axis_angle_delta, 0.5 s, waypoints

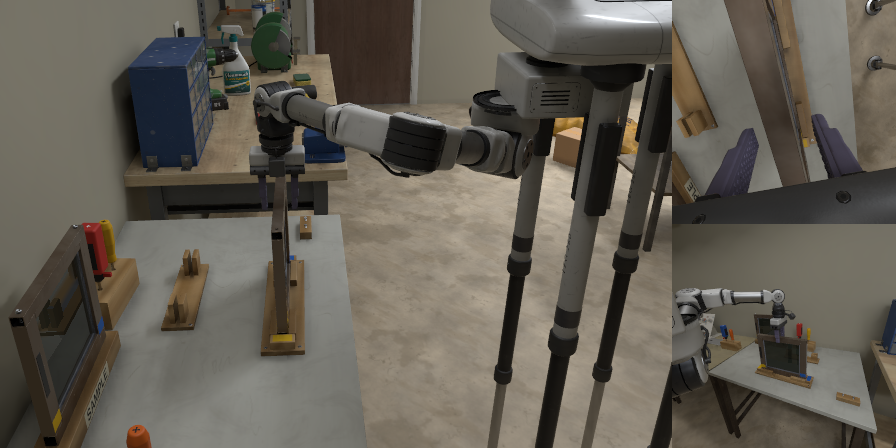R 697 -20 259, 1 0 -100, -100 0 -1, 52. Base. Camera 630 1258 852, -4 -89 -45, -100 5 -1

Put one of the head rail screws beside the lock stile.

position: -0.5 -3.8 4.6; rotation: 0.10 0.48 -0.87 0.8; gripper: 3.0
base: 0.1 0.0 0.0
